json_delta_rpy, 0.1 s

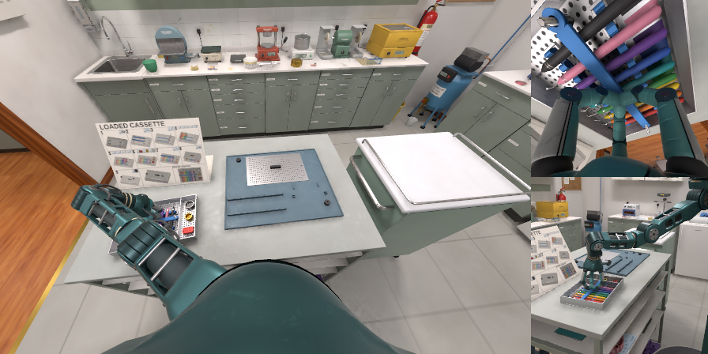R 394 478 32, -3 14 -99, -66 74 12, 0, tips 0 -7 134, 6 4 135, -5 3 135. Base. Camera 105 1 693, 63 2 -78, 3 -100 0

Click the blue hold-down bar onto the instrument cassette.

{"arm": {"position": {"x": 0.2, "y": 0.1, "z": 6.5}, "grip": 0.09}}
